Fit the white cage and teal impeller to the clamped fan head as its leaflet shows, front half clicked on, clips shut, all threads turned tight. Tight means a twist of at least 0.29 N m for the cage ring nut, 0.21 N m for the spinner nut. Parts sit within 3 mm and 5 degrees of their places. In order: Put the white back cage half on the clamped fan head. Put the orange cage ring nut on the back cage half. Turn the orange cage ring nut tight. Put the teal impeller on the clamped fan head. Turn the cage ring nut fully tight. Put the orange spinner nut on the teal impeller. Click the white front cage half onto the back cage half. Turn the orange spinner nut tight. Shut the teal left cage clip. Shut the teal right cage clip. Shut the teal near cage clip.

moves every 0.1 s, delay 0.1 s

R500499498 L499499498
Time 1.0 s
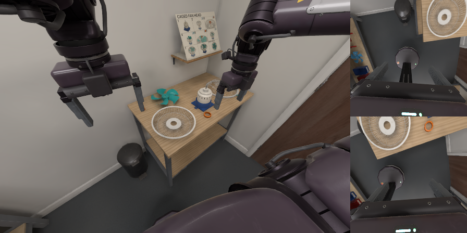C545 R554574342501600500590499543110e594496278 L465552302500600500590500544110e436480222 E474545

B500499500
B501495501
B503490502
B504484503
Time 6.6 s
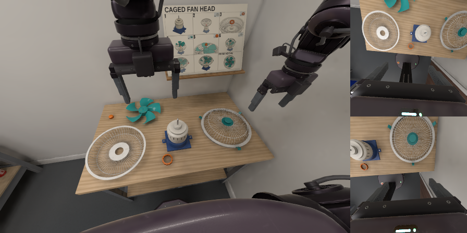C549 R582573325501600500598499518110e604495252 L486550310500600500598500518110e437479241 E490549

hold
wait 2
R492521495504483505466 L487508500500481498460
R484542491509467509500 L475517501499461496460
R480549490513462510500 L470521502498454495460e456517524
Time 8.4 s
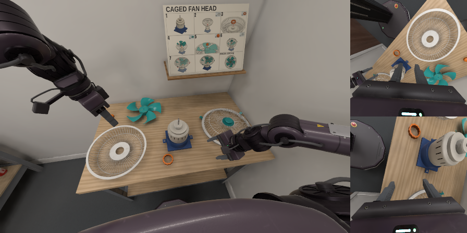C549 R544633313464590524449459576076e629546259 L444583315524597499419520555032e387511250 E490549

R471507497504479489500e483585538 L483514500493472498500
R468507497503477488500e470576548 L481516501492470497500
R466508497503475487500e460555555 L480517502491469497500
R466507497502476488500e460528556 L480517501491470497500
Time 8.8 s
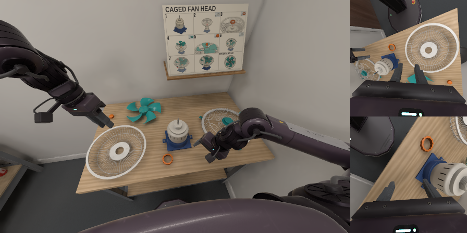C549 R530637312472594518420467551076e618576279 L435590316528596499405528511032e381518249 E490549

R469507496501478490500e462500554 L482515501492472497500
R472506496501478490500e464486551 L483513500492474498500
R471507496501477490500e457481549 L482514500491472498500
R463509496500471489500e443479550 L478519501487464497500
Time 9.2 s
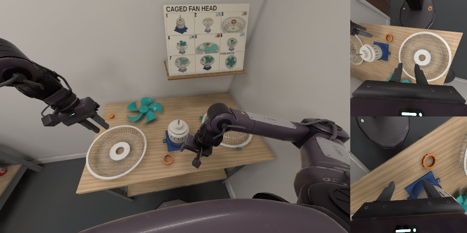C549 R516640311482598512404480519076e600573301 L428597316533595500411531467032e378524246 E490549

R456510497499465487500e430472549 L473524502484458496500
R455511497498464488500e426470538 L470526503483456495500
R459510497497468490500e433472525 L470525502483456495500
R470509496497475493500e448477514 L472524501481456496500
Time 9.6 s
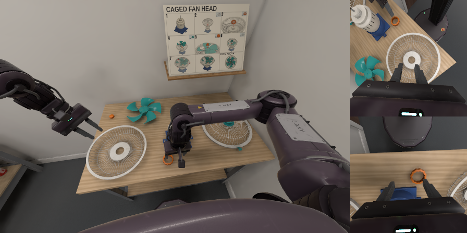C549 R497645310496600503405497468076e571561317 L415609318540592499454519413032e376532244 E490549

R482507497498483496500e465485506 L473524501480456496500
R492504499499491499500e480490502 L474524503480457496500
R498501499500496500500e490493501 L473524503479458496500
R500500499e496498500 L472525503478458496500
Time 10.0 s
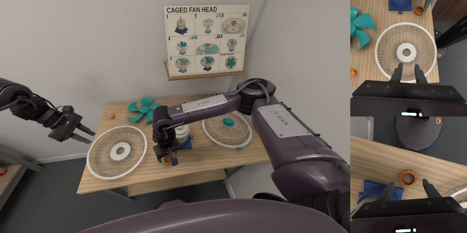C549 R492648310500600500412500452076e560556319 L402620319547588499519489402032e375538246 E490549

Re498500500 L471525502477458496500
L471525502476458496500
L472526502475459496500
L473524503476461497500
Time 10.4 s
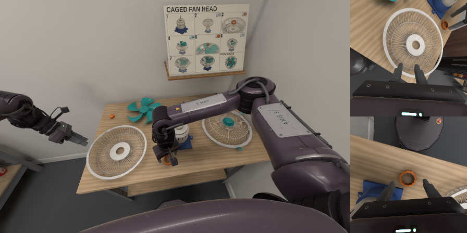C549 R492648310500600500412500452076e560555319 L389632321553585499569456443032e377544253 E490549

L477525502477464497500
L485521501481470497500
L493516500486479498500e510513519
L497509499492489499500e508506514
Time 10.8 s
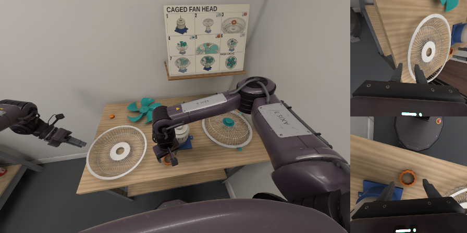C549 R492648309500600500412500452076e560555319 L381642321558582499582442494032e381552262 E490549

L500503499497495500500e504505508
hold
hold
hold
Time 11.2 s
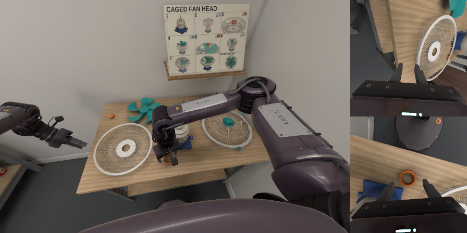C549 R492647310500600500412500452076e560555319 L381643322558582500582442499032e381552263 E490549

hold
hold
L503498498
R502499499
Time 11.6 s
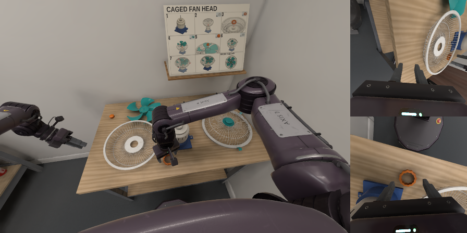C549 R492647310500600500412500452076e560555319 L381643322558582500582442499032e381552263 E490549

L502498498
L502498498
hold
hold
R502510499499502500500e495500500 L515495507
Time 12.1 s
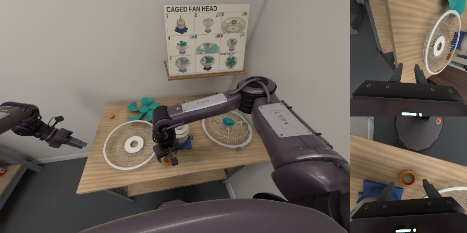C549 R492647310500600500412500452076e560555319 L381642321558582500582442499032e380552262 E490549

R503520500499503500500e492500500 L528492515
R503521501500503500500e493504500 L534490518
R502517500500502501460e497506500 L535491518
R501510499500501501460e499505500 L529496513
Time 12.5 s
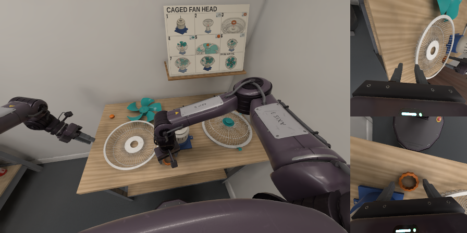C549 R492656310500600499410500456076e559556319 L394639329558582500582442499032e381551263 E490549

R501504499500500500460 L521501507
L512503502
R501500499500500500460 L506502500
R501500499501500500460
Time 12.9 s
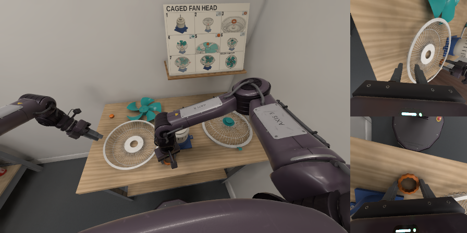C549 R492657310500600499410500456057e558557319 L400640332558582500582442499032e381552263 E490549

R501499499501500500490
R501500499500500500490
R501500500500500500490
hold
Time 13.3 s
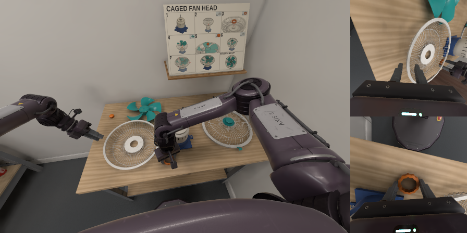C549 R492657310500600500410500456057e558557319 L400640332558582500582442499032e381552263 E490549

hold
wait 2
R507485495500496500500 L508508499
R515471491500492500500 L514518499
R525466487500488501500e525471498 L516522499
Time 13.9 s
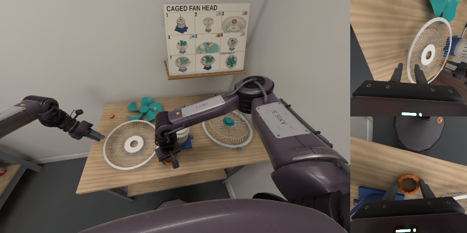C549 R495650308500600500413500450057e562553319 L403644332558582499582442499032e381555263 E490549

R535468485500485500500e530465495 L516521499500500500500
R540469494500484499500e536469491 L514517499
R539470507499484499500e541476487 L510512499500500500468
R537471519499483500500e540471482 L506506500
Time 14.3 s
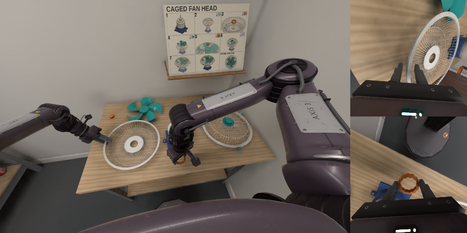C549 R511637307500600500427500431057e578540315 L408652332558581499581442499032e382559265 E490549

R535473525500482500500e534471480 L503503499
R531474528500482500500e529479481
R529477528500482499500
R528479530500482500500 L501499499
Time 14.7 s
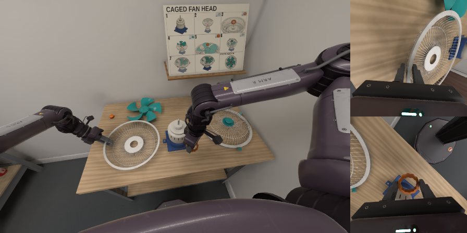C549 R524626319500600500449500414057e592530307 L408653332558581499581442499011e382560265 E490549

R526482531500483500500
R524484531500483500500
R523485531501482500500
R522486530501482500500
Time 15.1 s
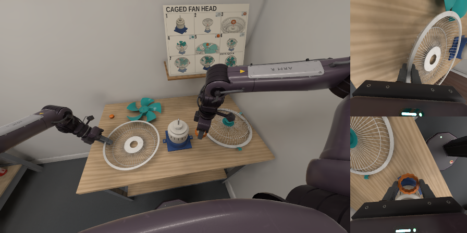C549 R535619333499600500474500404057e599528301 L408653332558582499582442499010e382560265 E490549

R521487529500482499500
R520488529500482499500
R520488529501482500500e494492500
R520489529501482500500
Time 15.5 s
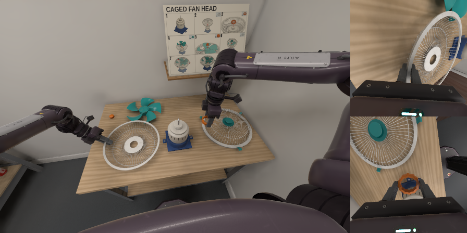C549 R544613346500600500501500400057e599525300 L408653332558582499582442499010e382560265 E490549

R519489528501482500500
R518490528500482500500
R518491527500483500500
R515492523501485500500
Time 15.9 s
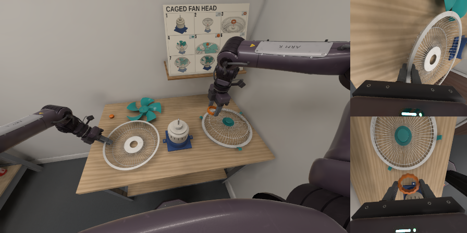C549 R552609359500600499528500404057e596522301 L408653332558582499582442499010e382559265 E490549

R512493517501488499500
R507496510500493499500
R504498504500497500500
hold
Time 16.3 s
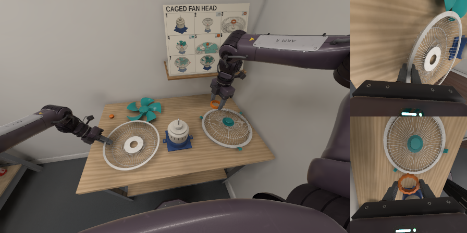C549 R556607364500600500539500408057e593521302 L408653332558582499582442499010e382559265 E490549

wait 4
R500499498
L500499499
hold
R500500498
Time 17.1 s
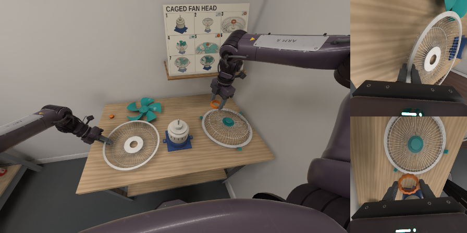C549 R555607364500600500539500408057e594521301 L408653332558582499582442499010e382559265 E490549

hold
hold
L501485499
L502469499
L507455500
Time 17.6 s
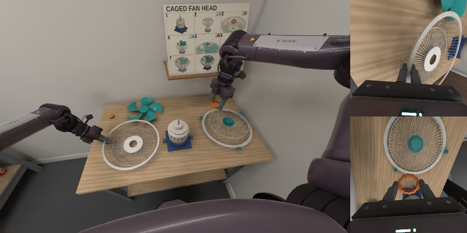C549 R555608364500600500539500408057e594521301 L408647332557582499582443499010e381557262 E490549

L512449501e497479497
R501499499 L515447502e500478498
L517448502
L521451503e503480502
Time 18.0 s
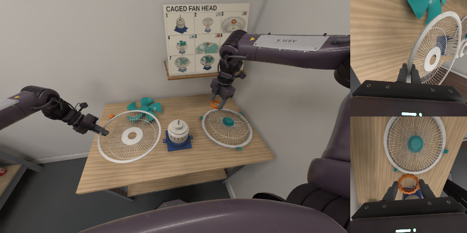C549 R555607364500600500539500408057e593521302 L414625333557582500582443499010e379548259 E490549

L526454503e505479504
L532457503e506482506
L537461503e507482507
L541467504
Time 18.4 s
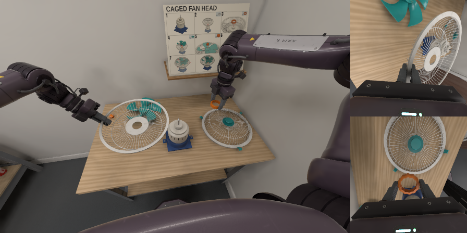C549 R555607364500600500539500408057e594521302 L427606335557582499582443499010e380539260 E490549

L545473505
L548479505
L550486505
L552491505e516499522
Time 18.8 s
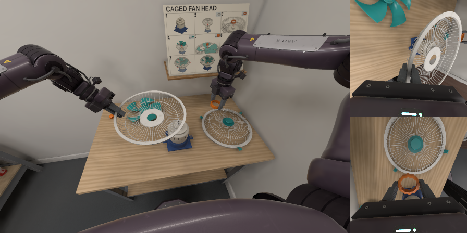C549 R555608364500600500539500408057e593521302 L448597338557582499582443499010e384537266 E490549

L552493506e518501524
L549497505
L544502504
L529511502
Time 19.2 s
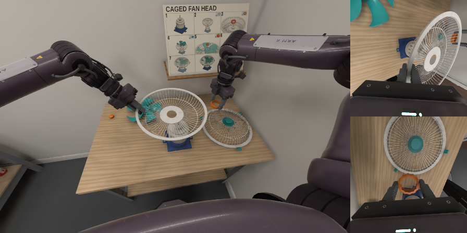C549 R555608364500600500539500408057e593521301 L469597341557582499582443499010e391538275 E490549

L514519500
L504524499
L500525498
L499524499500500499500
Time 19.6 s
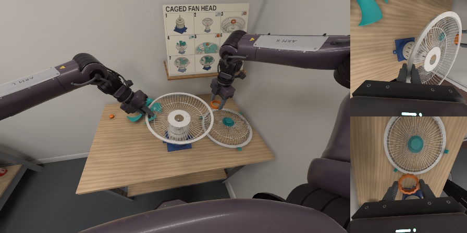C549 R555608364500600500539500408057e593521301 L473607341557582499582443499010e392543277 E490549

L499522499
L500514499
L500505498500500498500
L500500498
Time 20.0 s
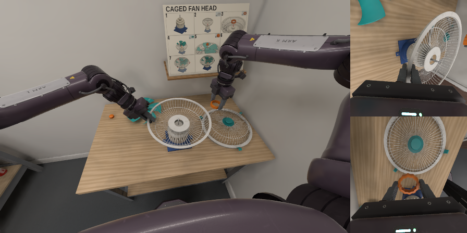C549 R555608364500600500539500408057e593521301 L473614341557582499582443499010e392547278 E490549

hold
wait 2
L499499499
L499501500500500498500
L499506499
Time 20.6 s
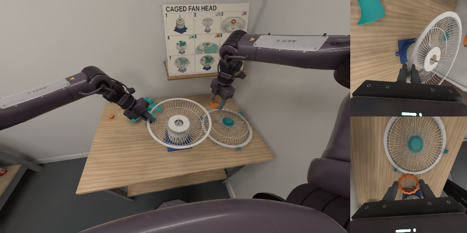C549 R555608364500600500539500408057e593521301 L473615342558582499582442499010e392547278 E490549

L500512499e503502503
L500514499e503503503
L500513498500500499500e503506503
Re496502502 L500510498e504506504
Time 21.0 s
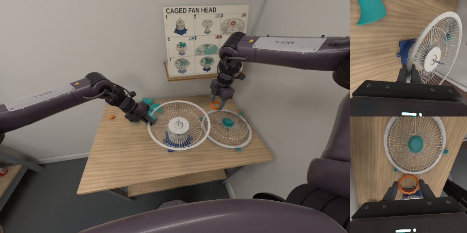C549 R555609364500600500539500408057e594521302 L473621342559581499581441499010e393550278 E490549

Le503501503
hold
L502499498
L502499498
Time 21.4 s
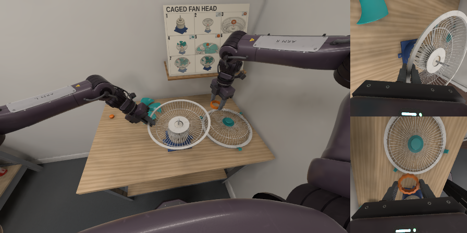C549 R555608364500600500539500408057e593521301 L472622342559581499581441499010e393549278 E490549

L501497498
L501494498
L501492498
L500492498
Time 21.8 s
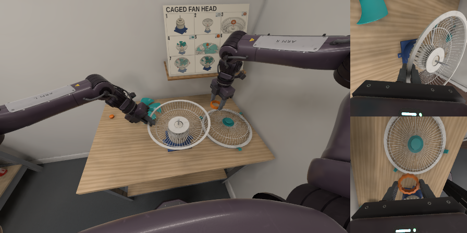C549 R555608364500600500539500408057e593521301 L472620342559581499581441499010e392549278 E490549

L500495498
L500496498
hold
hold
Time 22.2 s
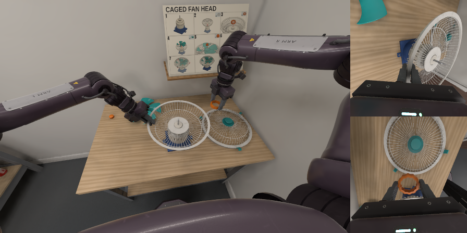C549 R555608364500600500539500408057e593521301 L472619342558582499582442499010e392548278 E490549

hold
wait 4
L499500499
L499501499
L500503499
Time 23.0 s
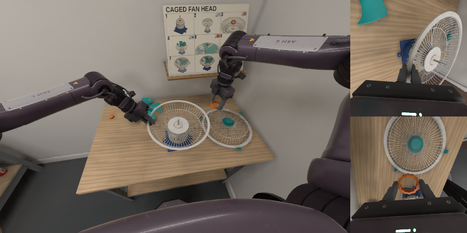C549 R555608364500600500539500408057e593521301 L472619342558581499581442499010e392548278 E490549

L500505499
L500506499
L500504499
L500501499
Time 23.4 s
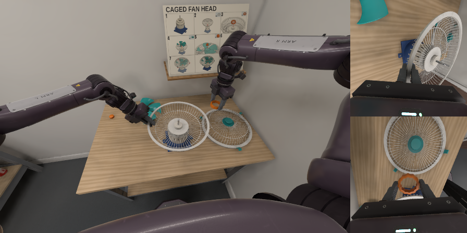C549 R555608364500600500539500408057e593521301 L472622342558581499581442499010e393550278 E490549

hold
L499499498
hold
L500499498500500500525
hold
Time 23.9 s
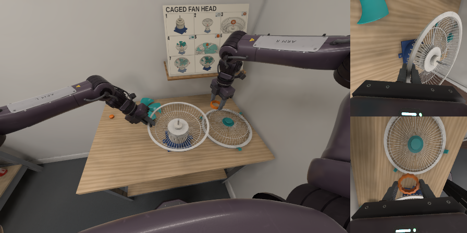C549 R555608364500600500539500408057e593521301 L472622342558581499581442499010e393550278 E490549

hold
L500500499
hold
hold
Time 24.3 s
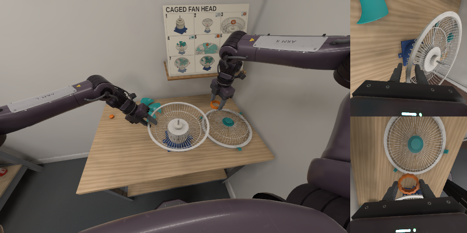C549 R555608364500600500539500408057e593521302 L472622342558581499582442499035e393550279 E490549

R497499497500499500500 L498497499
R483497491500494500500 L492489499
R468494483500489500500 L485480500501500500540
R457492478500485500500 L479478505504502501540
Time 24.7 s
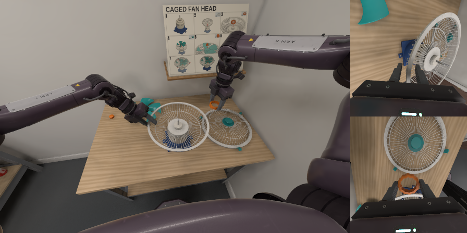C549 R550607362500600500545500411057e591520302 L470619342558581499581442499035e391548277 E490549

R451491476500483500500 L475482513507505503540
R450491476500482500500 L476492525511507505540
R451492477500482500500e470485504 L478503534513508506534
R451494477500482500500e466482502 L481511536513508506500e517494515
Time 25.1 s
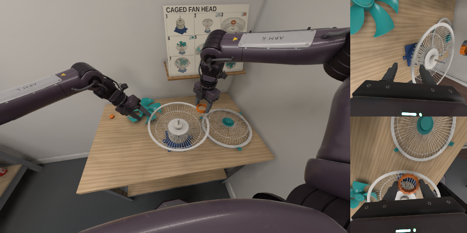C549 R529604352500600500567500425057e582515304 L460614351554584505584447485074e393544279 E490549

R452495476500483500500e467487504 L483513536513508506500
R457499477499484500500 L485516534513508507500
R464506481499486501500 L488519533513509508500
R479516489500491501500 L489521534513509508500
